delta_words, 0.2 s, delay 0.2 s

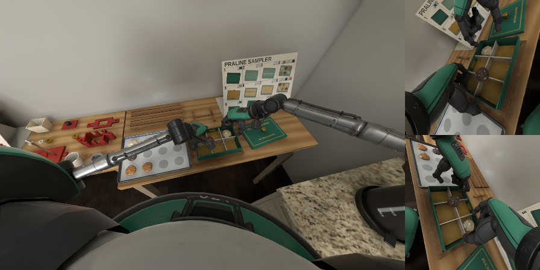R 128 492 359, -5 100 -6, -83 -1 56, 37, tips 15 11 124, 15 82 125, 6 44 74, -10 40 66, -22 39 60. L -13 527 322, 0 100 0, -46 0 -89, 35, tips 15 -12 111, 15 -81 112, 6 -44 74, -10 -40 66, -21 -39 59. Base. Head 8 56. Camera 611, 0 83 56, 100 0 0

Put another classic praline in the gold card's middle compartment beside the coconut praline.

R left 60 down 10 near 14 tipnear 3 tipleft 2 open 1t500500500i500500500m500500500r500500500l500500500 L left 87 up 1 near 34 cw 3 open 1t500499500i500500500m500500500r500500500l500500500 B500500500
